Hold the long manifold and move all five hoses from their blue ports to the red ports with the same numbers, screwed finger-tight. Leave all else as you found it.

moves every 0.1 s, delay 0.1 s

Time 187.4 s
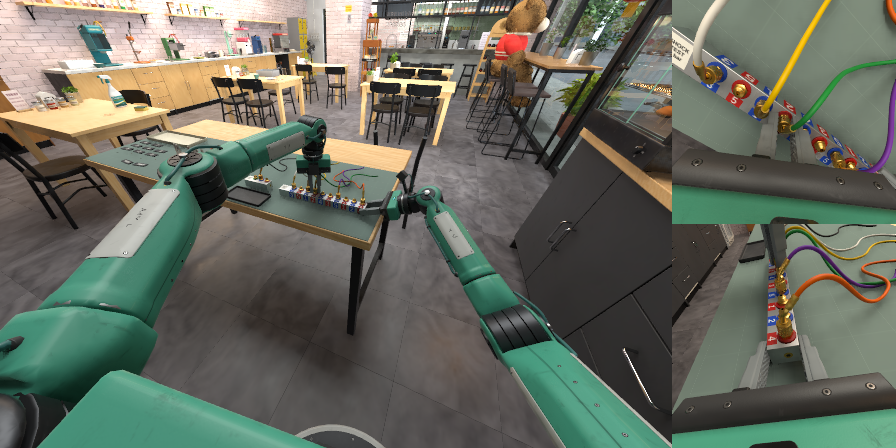C540 R522615406414537536539500592035e586613296 L481611424499600499599500487015e429557346

L500499498500556500500
L500499498499556500500
L500499498499556500500
L500499498500552499510
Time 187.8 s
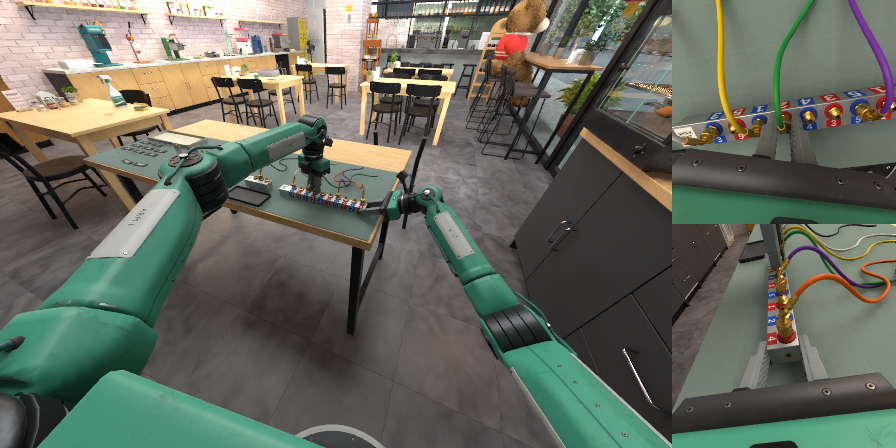C540 R522615406414537536539500592035e586613296 L481611424499600499556499417015e429557346

L500499499500532499503
L500499499500508500500
L501498498500479500500
L501498498500456500500
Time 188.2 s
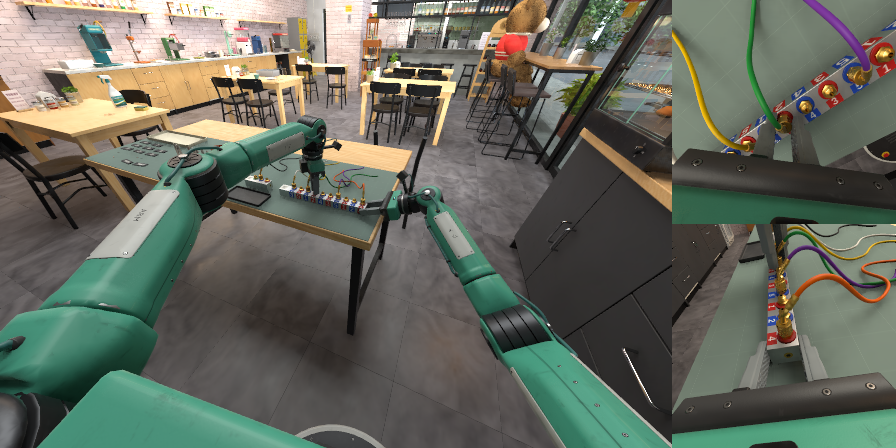C540 R522615406414537536539500592035e586613296 L481612424500600499543499410018e429557346

L500498499500445500500
L500499499500445501500
L500499498500444501500e507498501
L500499498500445500500
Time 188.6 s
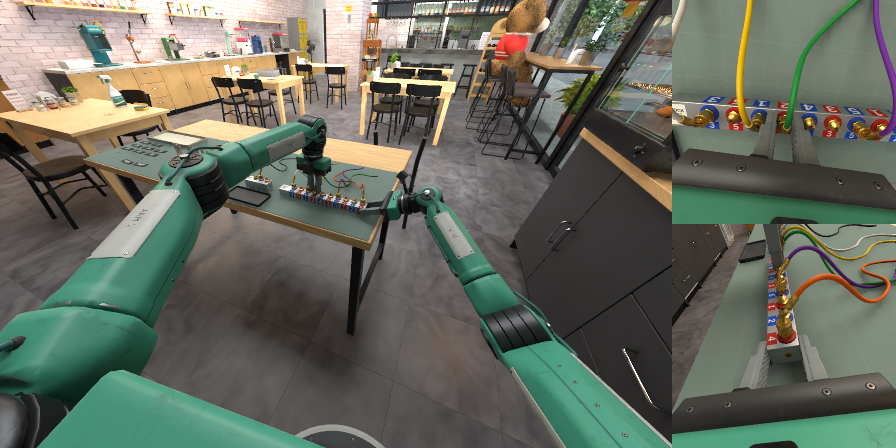C540 R522615406414537536539500592035e586613296 L481612424499600498596500471018e430557346

L500498498501445500500
L500499498501452501492
L500499499500491500500
L500499499500533500500
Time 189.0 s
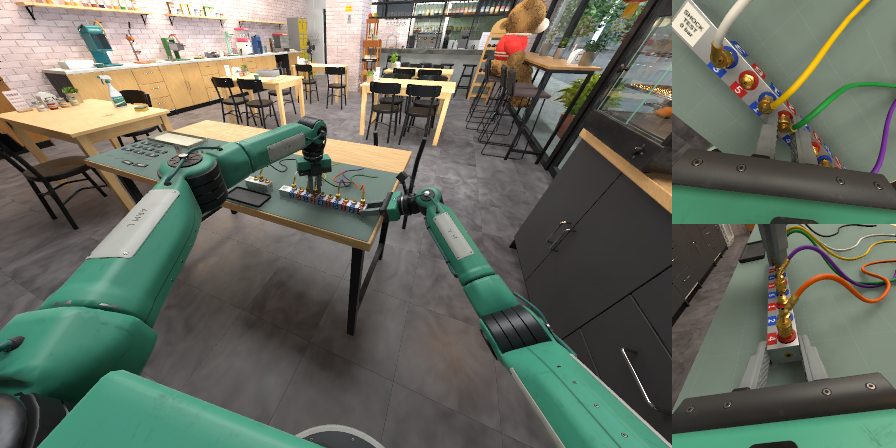C540 R528615404414537536539500592035e592613295 L487612422500600498597501525015e435557345

L500499499500552500500
L500499499500553500493
L500499498500541500500
L500499498500496500500
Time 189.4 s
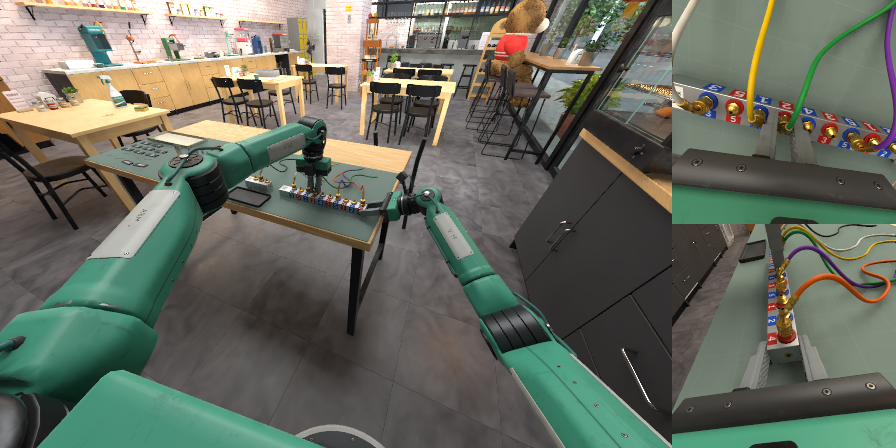C540 R527615404414537536539500592035e592613295 L487612422499600499590500457015e435557345

hold
hold
hold
hold
L500499499500517500500
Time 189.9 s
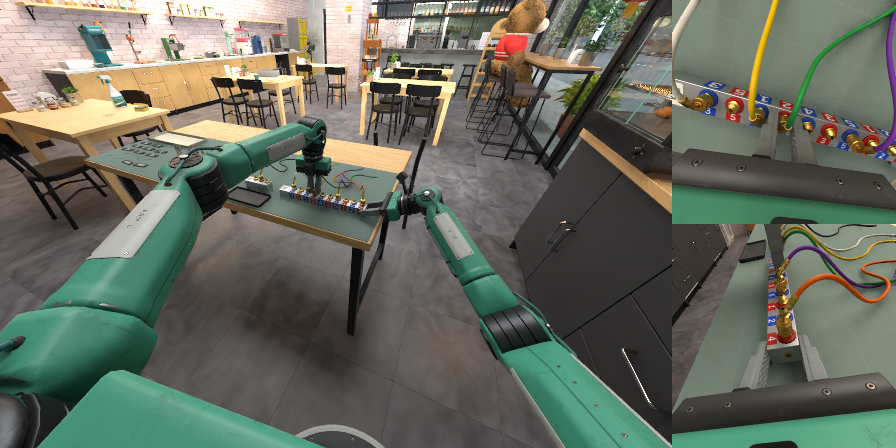C540 R527615404414537536539500592035e592613295 L487612422500600498596500471015e435557345

L500499499500536500500
L500499499500543500500
L500499498500543500500
L500499498500543500500
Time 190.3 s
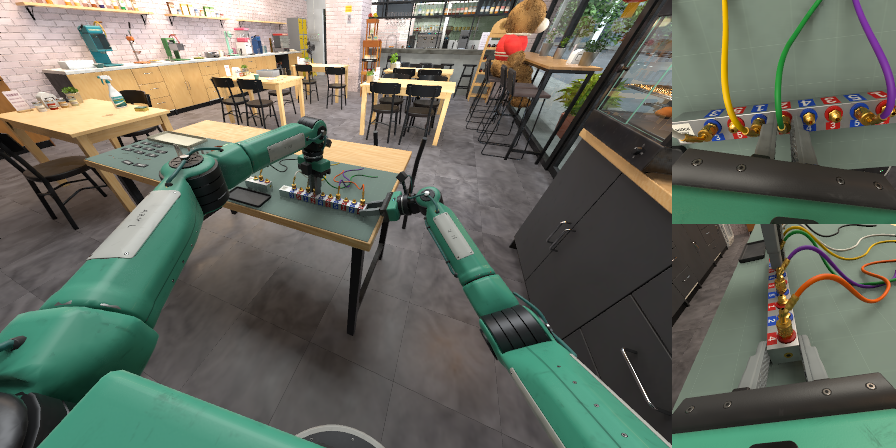C540 R527615404414537536539500592035e592613295 L487612422499600498564499424015e435557345

L500499499500541500500
L501499499500526500500
hold
hold
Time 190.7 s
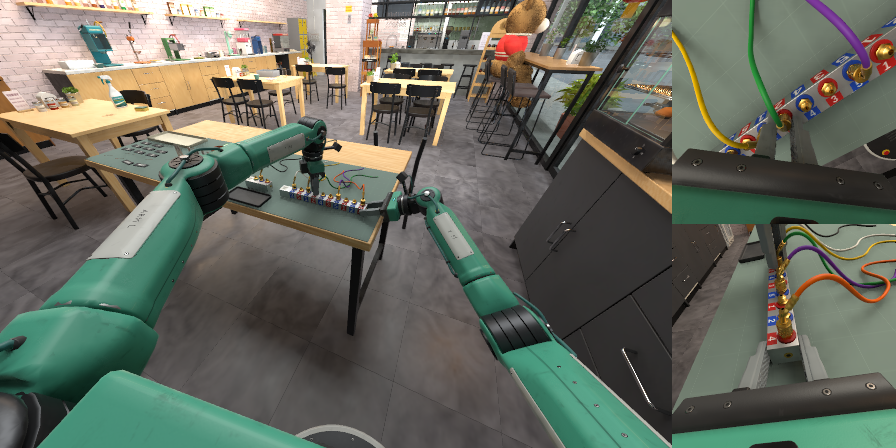C540 R528615404414537536539500592035e592613295 L486612422499600498531499405015e435557345

hold
L502499499500500499510
L502499499500500499503
hold
L501498499501500500500
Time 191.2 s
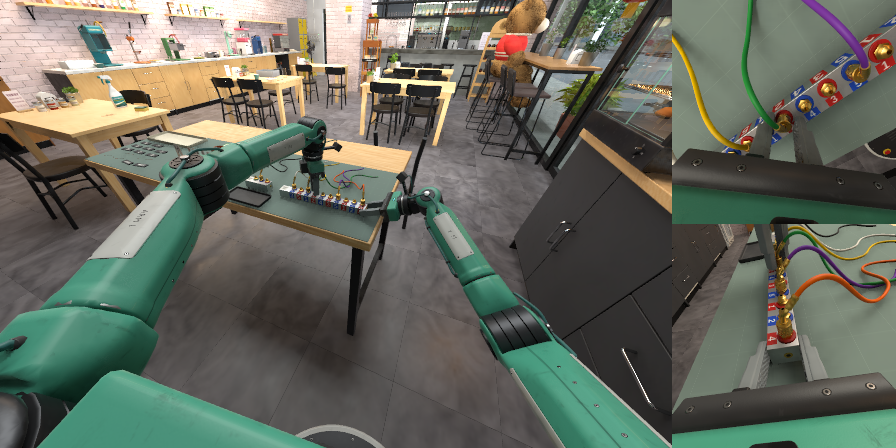C540 R528615404414537536539500592035e592613295 L487612422499600498531498405018e436558345

hold
hold
L500499498500488500500
L500499498500465500500
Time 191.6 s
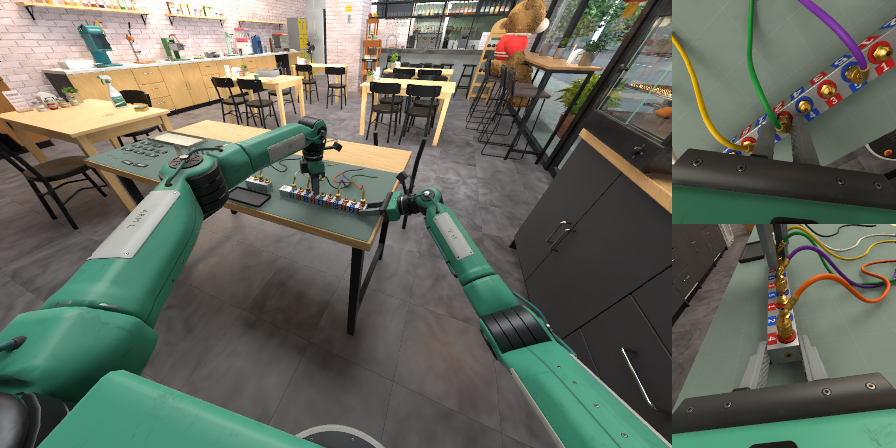C540 R527615404414537536539500592035e592613295 L487612422499600499533499405018e435557345

L500499498500450500500
L500499498500445500500
L499495495500457500500
L497489488500479500500
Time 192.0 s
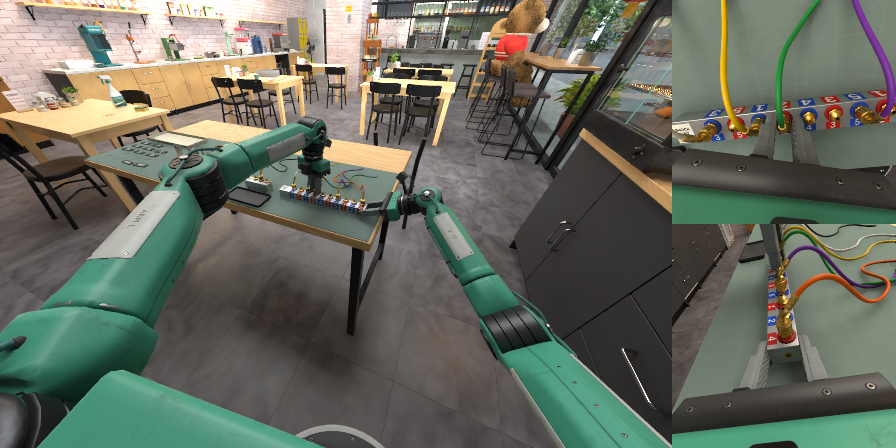C540 R527615404414537536539500592035e592613295 L487612422500600498586499449018e434557345

L491485488501494500500
L485486493
L483491500
L485498504
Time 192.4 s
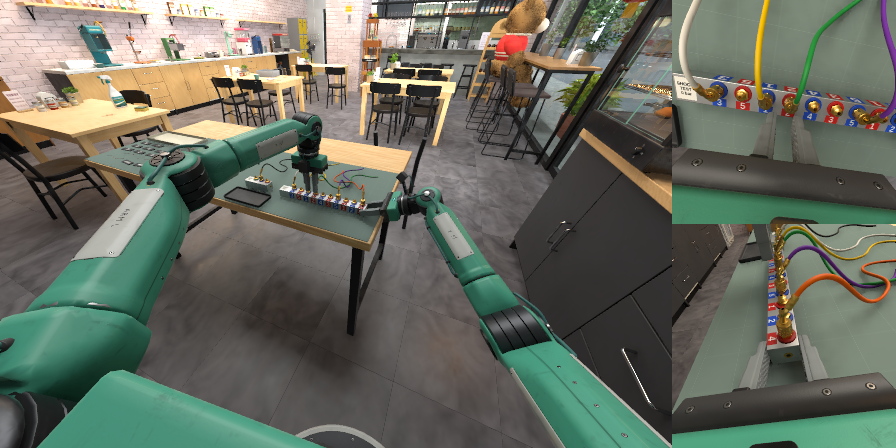C540 R528615404414537536539500592035e592613295 L482606419500600499591500459018e427555343

L490501504
hold
hold
hold
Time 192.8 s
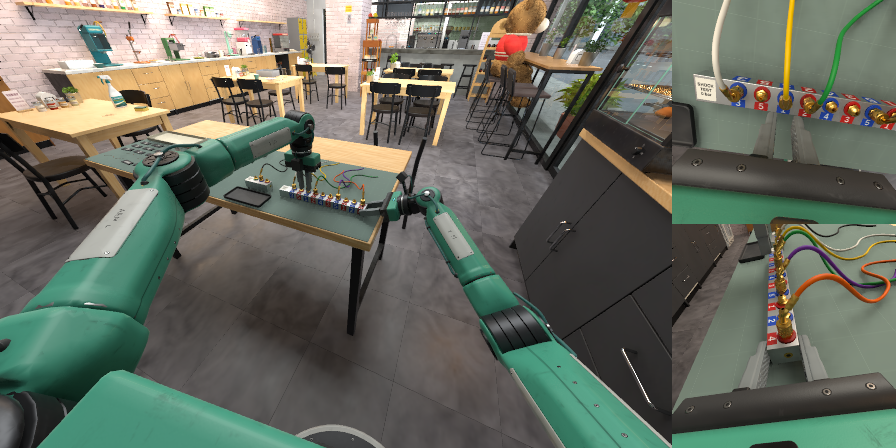C540 R528615404414537536539500592035e592613295 L478607421500600499591500459018e426555343

L501505501500500500503
L501510504
L503510506500499500500
L504506507500499500500
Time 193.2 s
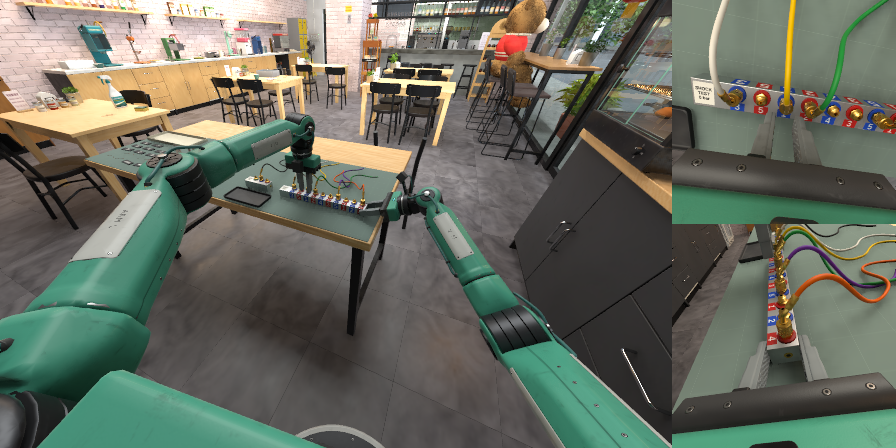C540 R528615404414537536539500592035e592613295 L478610422500600499591499459021e429557344

L503502506
L503500504
L501499502
hold
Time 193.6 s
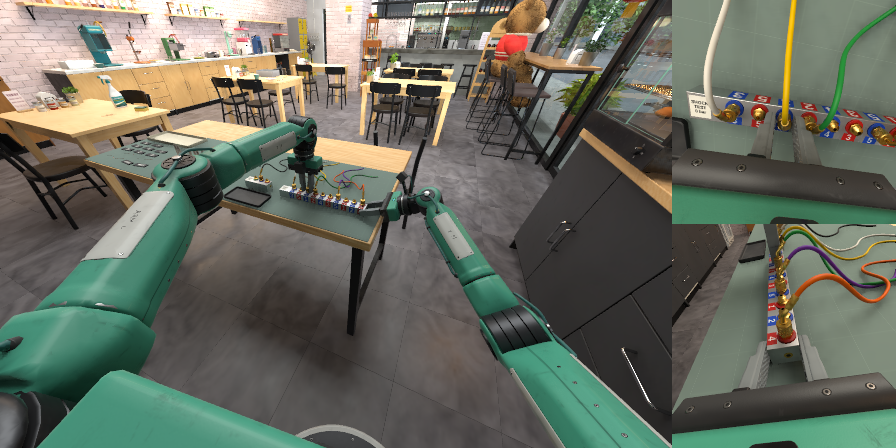C540 R527615404414537536539500592035e592613294 L480611425500600498592499460021e433558344

hold
L501499498
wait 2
L501499498500500500491
hold
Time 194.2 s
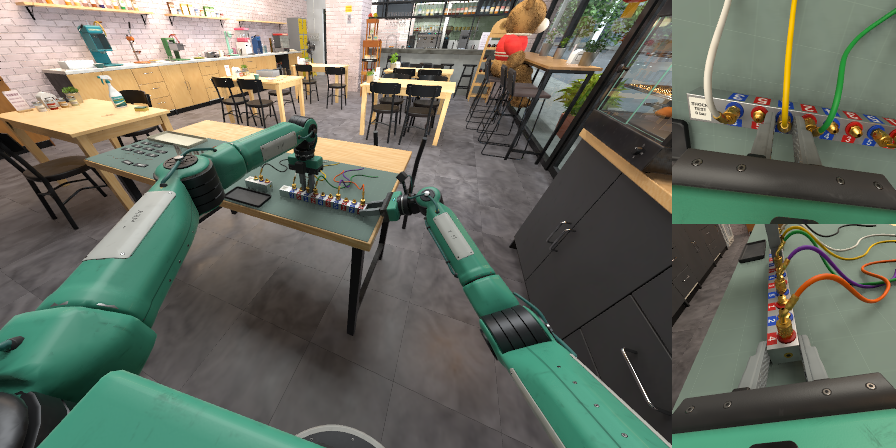C540 R528615404414537536539500592035e592613295 L480612425500600499592499460021e433558344

L501499498500500500492
L501499498500496500500
L501499498500477500500
L500499498500456500493
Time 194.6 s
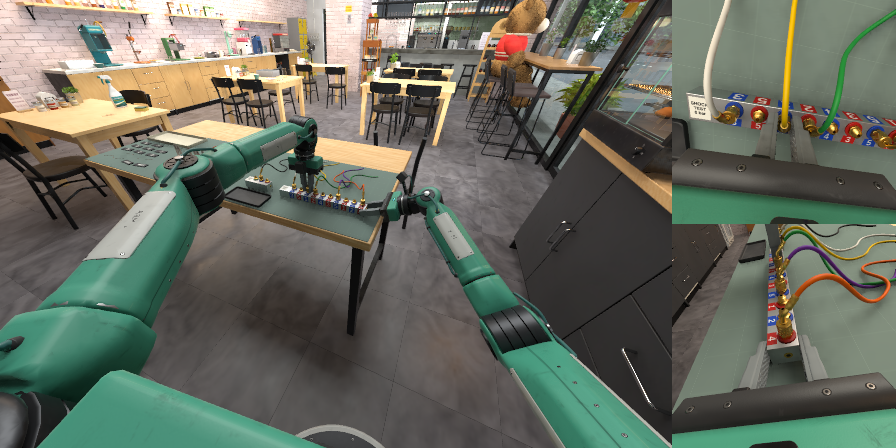C540 R528615404414537536539500592035e592613295 L480612425500600498594499466015e433558344

L500499498500446500500
L500499499500448500510
L500499499500467500503
hold
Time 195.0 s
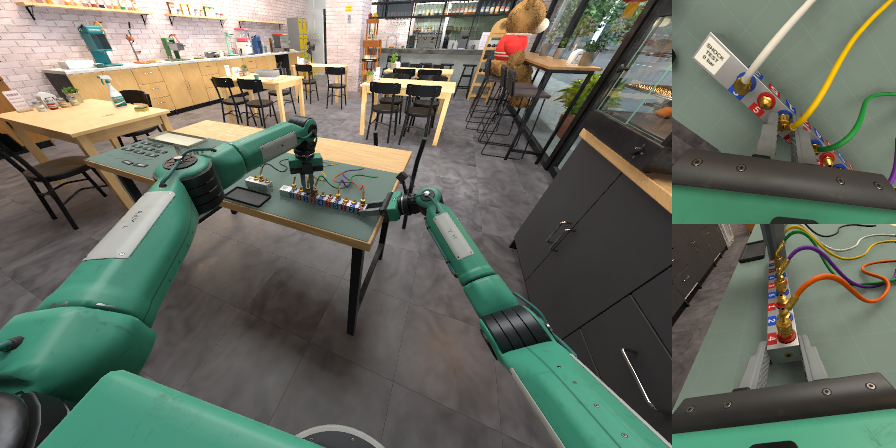C540 R528615404414537536539500592035e592613295 L480612425500600499593500537025e433558344

hold
L500498498500504501500
L500498498500523500500
L501499499500544500500
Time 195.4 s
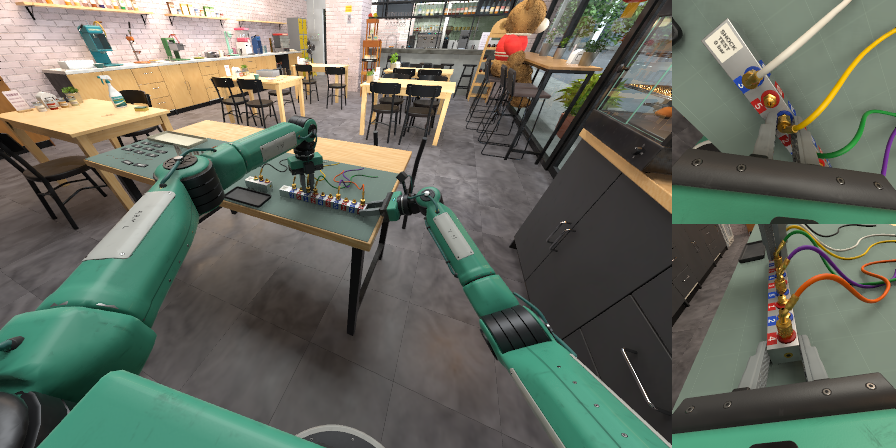C540 R528615404414537536539500592035e592613295 L480612425500600498594501535018e433558344

L500499499500554500500
L501499498500556500500
L500499498500556499500
L500499498500555499500
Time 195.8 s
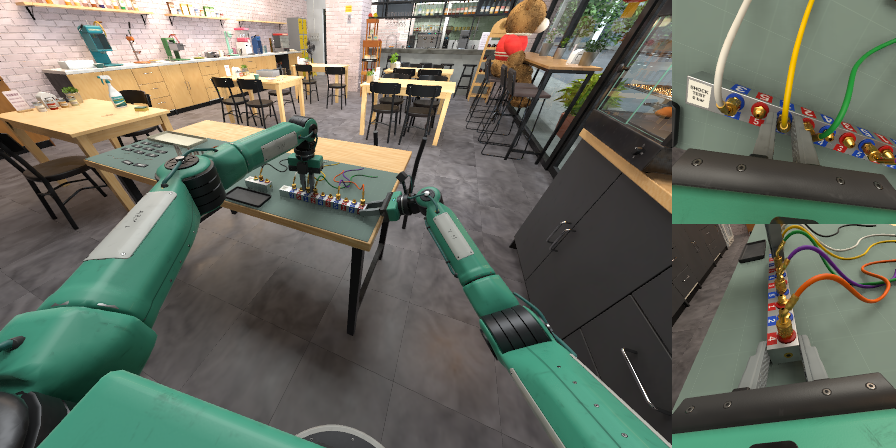C540 R527615404414537536539500592035e592613295 L480612425500600498591499458018e433558344

L500498499501556500500
L500498499501549500492
L500499498500509500500
L501499498500467500500
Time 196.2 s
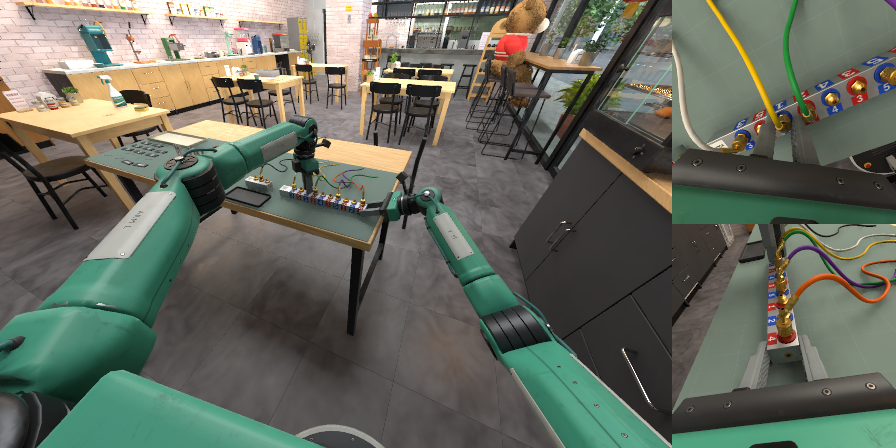C540 R528615404414537536539500592035e592613295 L480611425500600499541499409015e433558344

L501499498500448500500
L501499498500445500493
L500499498500444500500
L500499498500445500500e505498501
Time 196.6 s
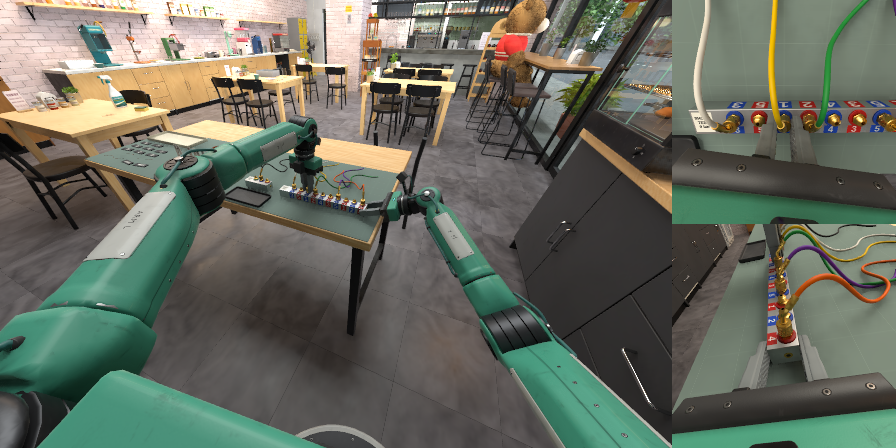C540 R528615404414537536539500592035e592613295 L480611425500600499593499462015e433558344

L500499498499444500500
L500499498499448500510
L500499498500468501503
L500499498500489501500
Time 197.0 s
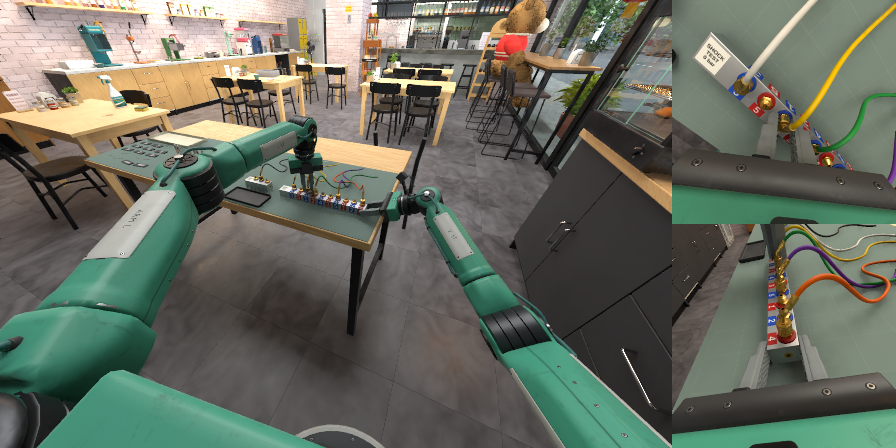C540 R527615404414537536539500592035e592613295 L480612425501600498593500538025e433557344

hold
L501499499500504500500
L501499499500523500500
L500499498500544500500
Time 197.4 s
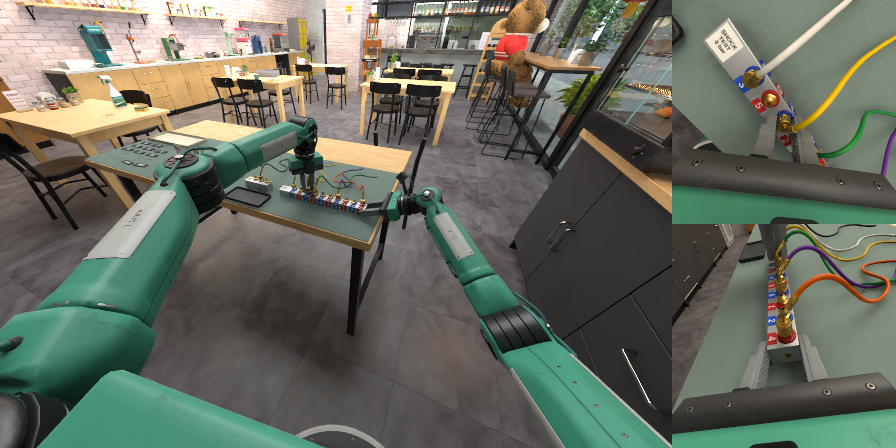C540 R528615404414537536539500592035e592613295 L480612425500600498594501535018e434557344

L500498498500554499500
L500498498500556499500
L500499499501555500500
L500499499501555500500
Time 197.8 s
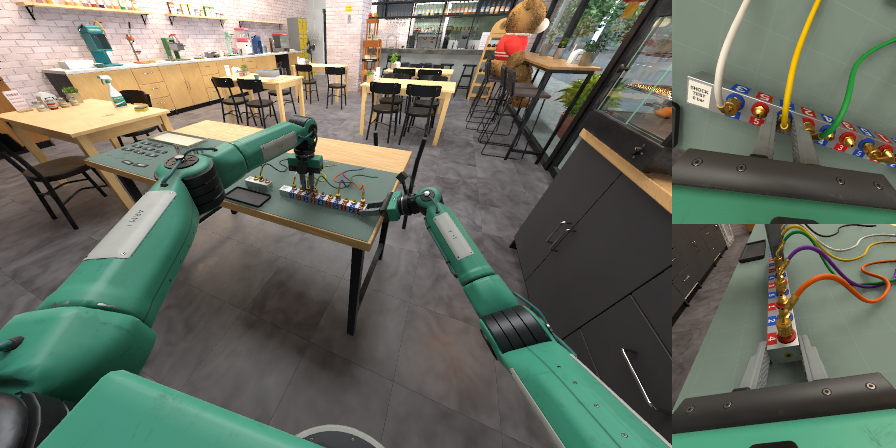C540 R528615404414537536539500592035e592613295 L480612425500600498591499458018e433557344

L501499498500556500500
L501499498500548500492
L500499498500509500500
L500498498500468500500
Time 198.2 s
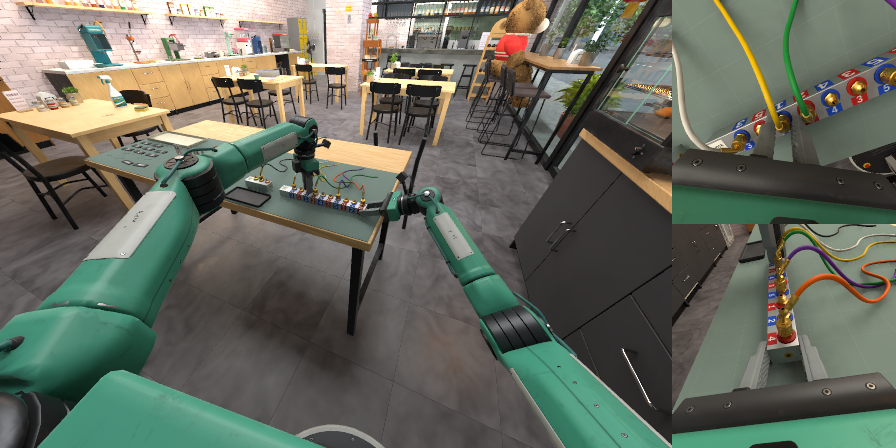C540 R528615404414537536539500592035e592613295 L480612425500600499542499409015e433558344

L500498498500448500493
L500498498500444500500
L500499498500444500500
L500499498500445500500
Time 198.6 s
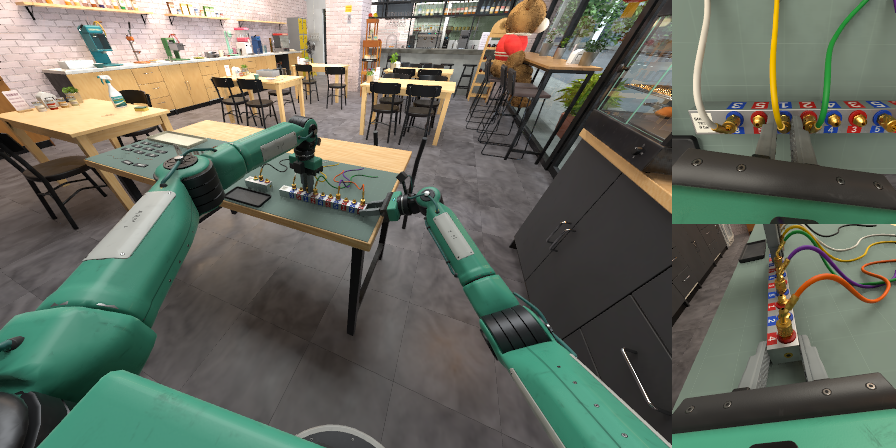C540 R527615404414537536539500592035e592613294 L480612425500600499593499463015e433558344

L500499498500445500500
L501499498500448500510
L501499498500467500503
hold
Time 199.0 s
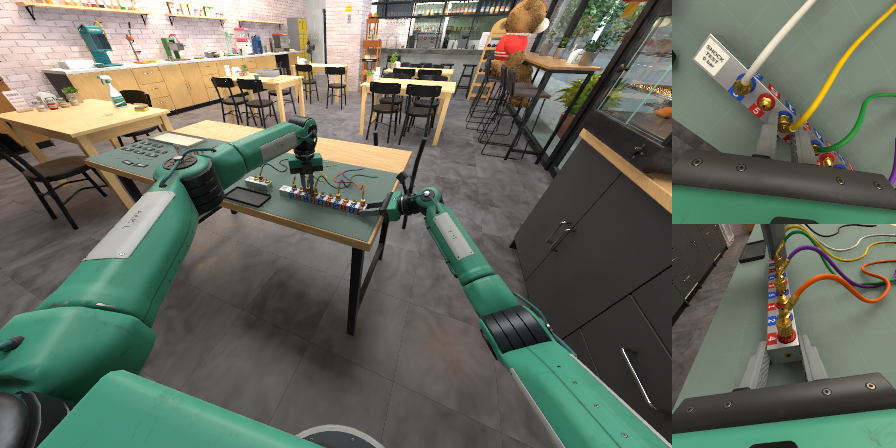C540 R527615404414537536539500592035e592613295 L480612425500600499593500538025e433558344

hold
L500498499500504500500
L500498499500523500500
L500499498500544500500
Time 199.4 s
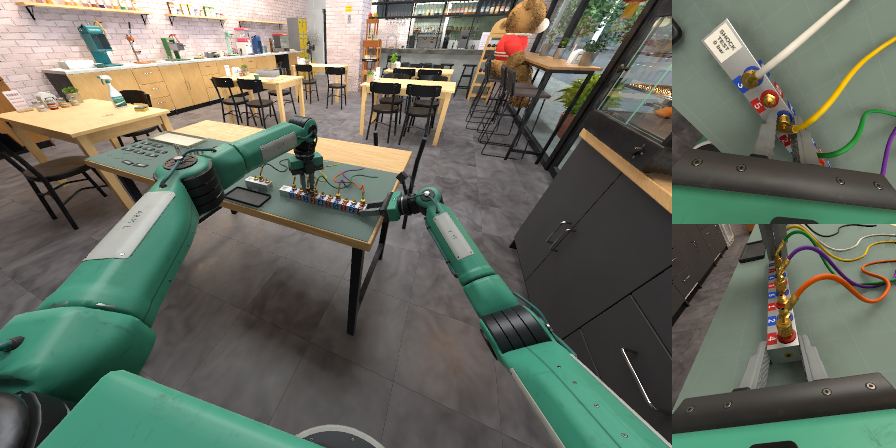C540 R528615404414537536539500592035e592613295 L480612425500600499594500535018e433558344

L500499498500554500500
L500499498500555500500
L500499499500556500500
L500499499500556500500
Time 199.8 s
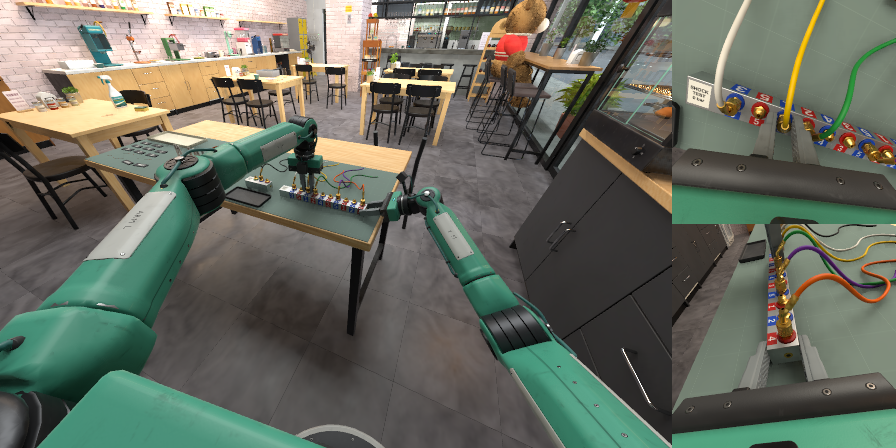C540 R528615404414537536539500592035e592613295 L480612425500600498591499458018e433558344

L501498498501555499500
L501498498501547499492
L500499499500510500500
L501499499500468500500
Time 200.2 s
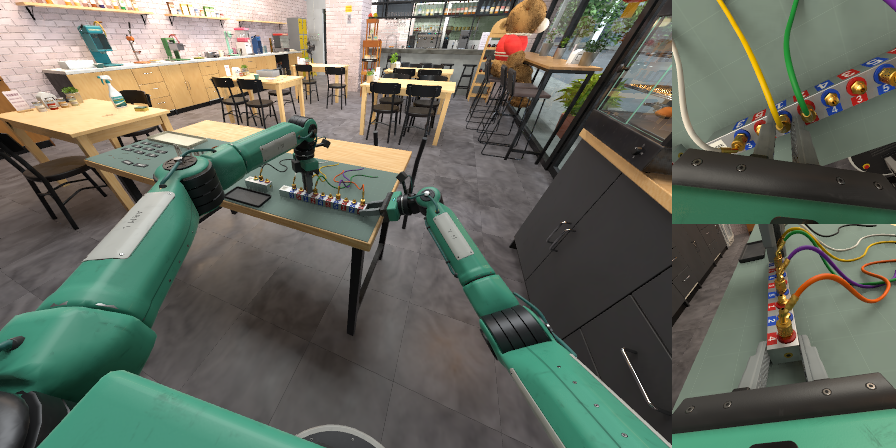C540 R527615404414537536539500592035e592613295 L480612425500600499542499409015e433558344

L501499499500448500493
L500499499500444500500
L500499499500443501500e507499501
L500499499500443501500
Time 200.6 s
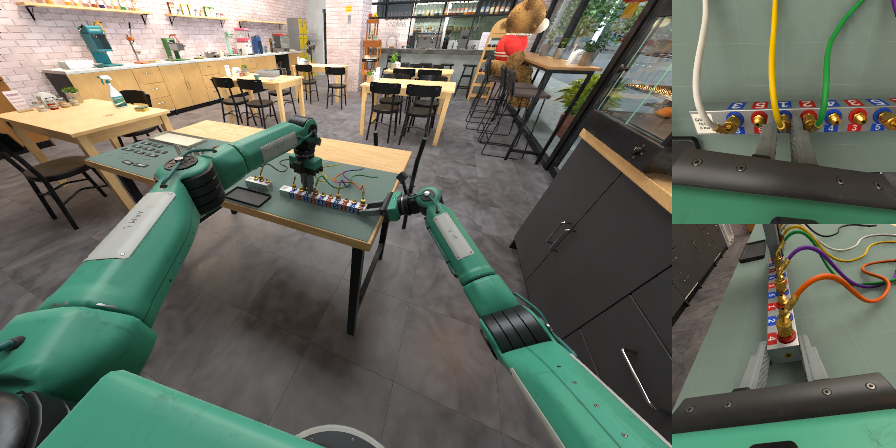C540 R528615404414537536539500592035e592613295 L480611425500600499592499461015e433558345

L501499499500444500500
L500499499500446500510
L500499499500467500503
L501499498500488500500
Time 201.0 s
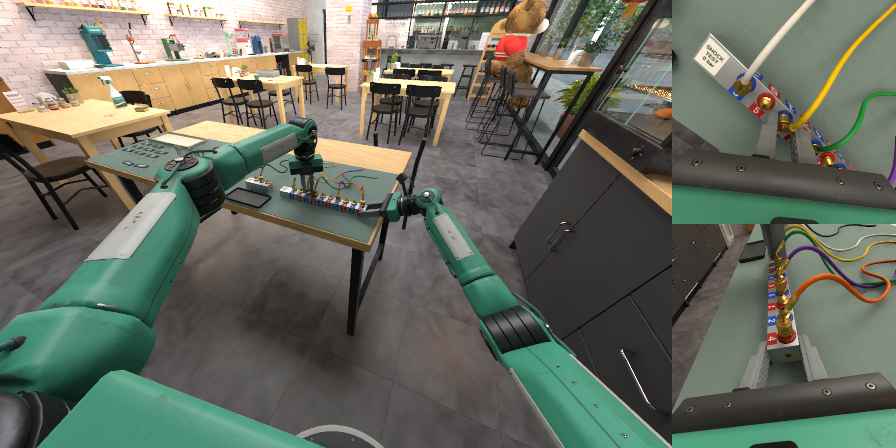C540 R528616404414537536539500592035e592613295 L480612425500600498593500537021e433559345

L501499498
L500499498500504500500
L500499498500523500500
L500498498500544500500
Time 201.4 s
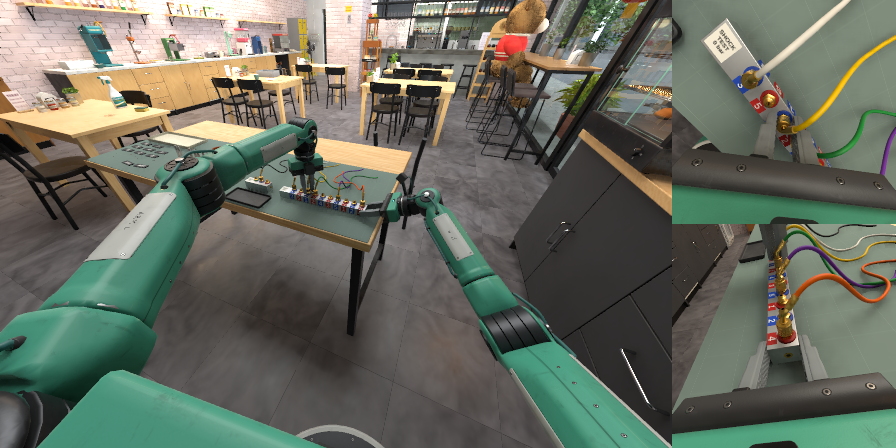C540 R528616404414537536539500592035e592613294 L480613425501600498594500535018e433559344

L500498499500554500500
L500499499501555500500
L501499499501555500500
L500499498500555500500
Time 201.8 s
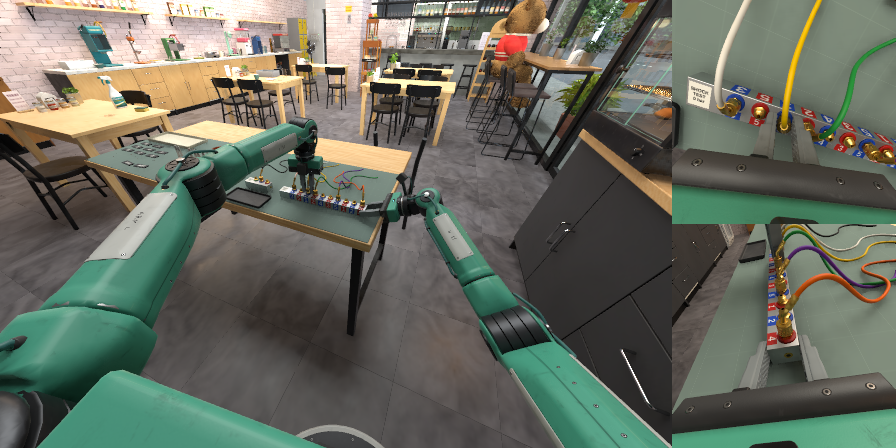C540 R528616404414537536539500592035e592613294 L480613425500600499591500458018e433559344

L501498498500556499500
L500498498500552499500
L500499499500532500500
hold
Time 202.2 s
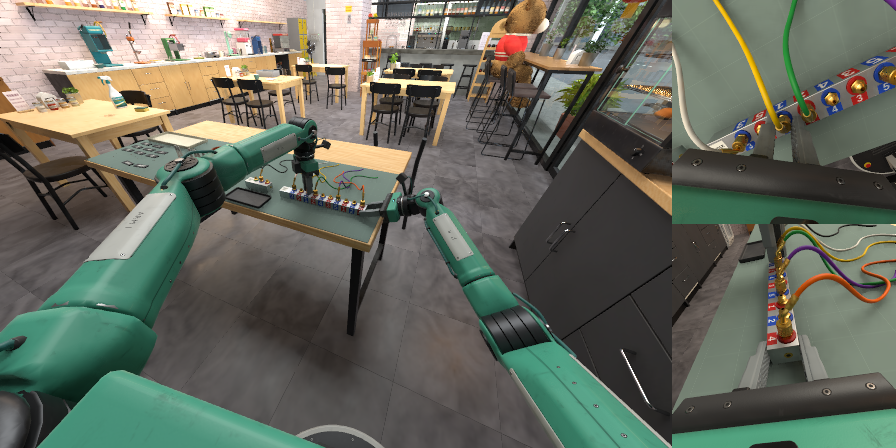C540 R528616404414537536539500592035e592613294 L480612425500600498535498406018e433559344

L501499498
L500498498500500500500
hold
hold
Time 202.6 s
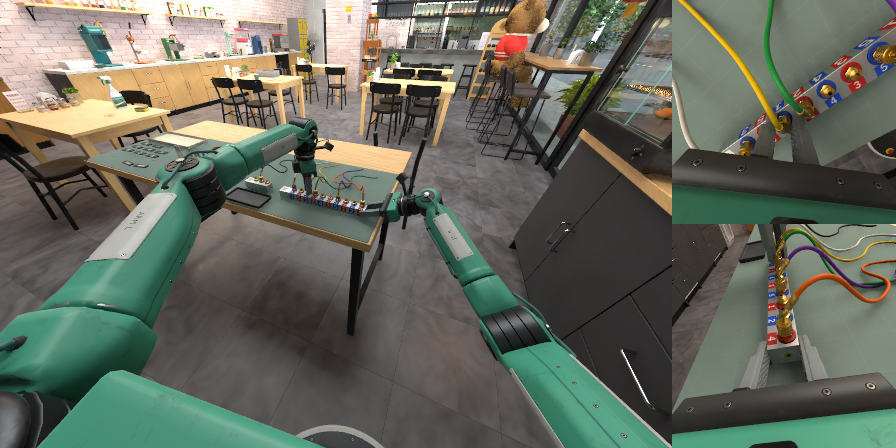C540 R528616404414537536539500592035e592613294 L480613425500600498531498405018e433559344

L501499498500500500492
L500498498500496500500
L500498499500477500500
L500498499501456500500
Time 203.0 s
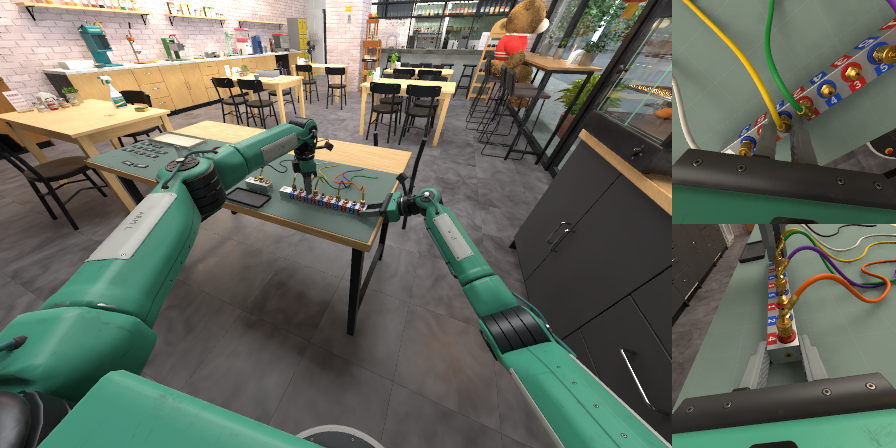C540 R528616404414537536539500592035e592613294 L480612425500600498537498407015e433559344

L500498499501446501500
L500498499500445501493
L500498498500444500500
L500498498500444500500
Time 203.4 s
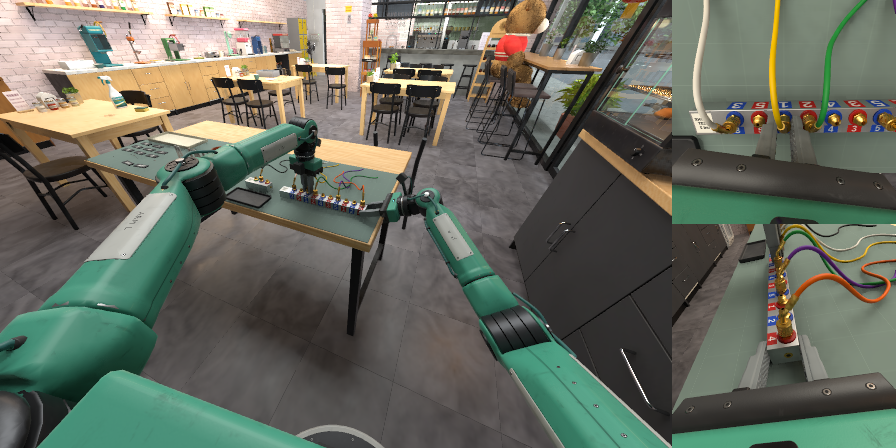C540 R528616404414537536539500592035e592613294 L480612425500600498593499462015e433559344

L500498499500445500500
L500498499500448501510e508497500
L500499499500467501503
hold
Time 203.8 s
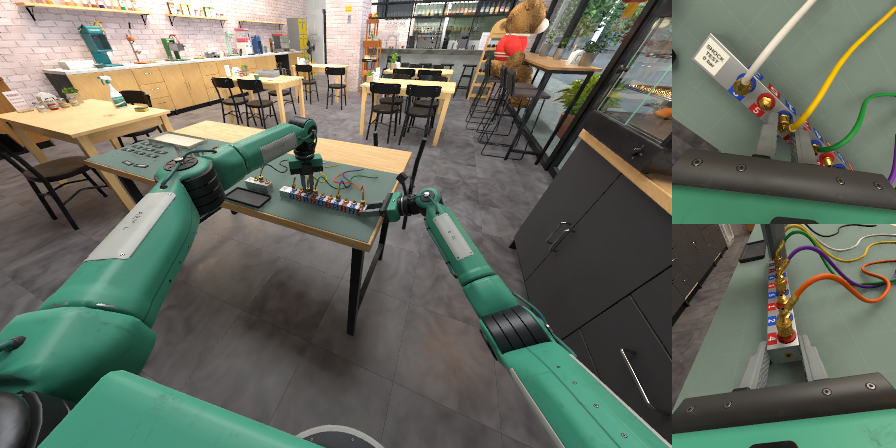C540 R528616404414537536539500592035e592614295 L480612425500600499593501538023e433558344

L500498498
L500499498500504500500
L500499498500523500500
L501499498500544500500
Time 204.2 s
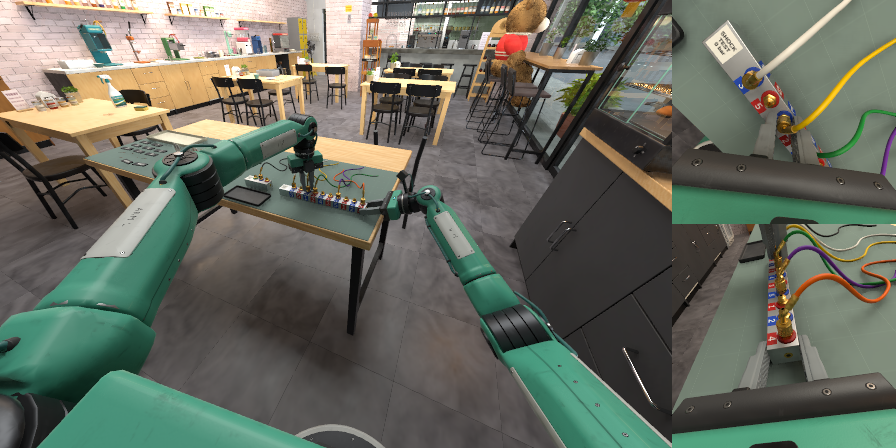C540 R522615406414537536539500592035e586613296 L474611427500600498594501534018e427556346

L500499498500553499500
L500499498500556499500
L500499498500555500500
L501499499501555500500
